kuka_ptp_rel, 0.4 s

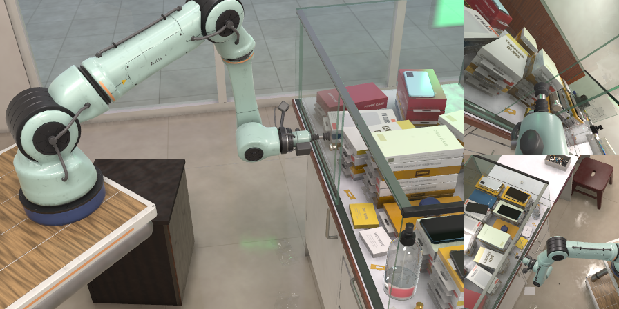R joints 19 67 10 102 30 -84 102, 852 -351 923, 70 -71 0, -31 -31 90, 0. Camera -171 -941 1693, 61 55 -57, 64 -77 -6

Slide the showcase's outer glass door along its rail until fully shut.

PTP_REL {A1 0.33, A2 0.32, A3 -0.13, A4 -1.32, A5 -0.34, A6 1.03, A7 -0.38}
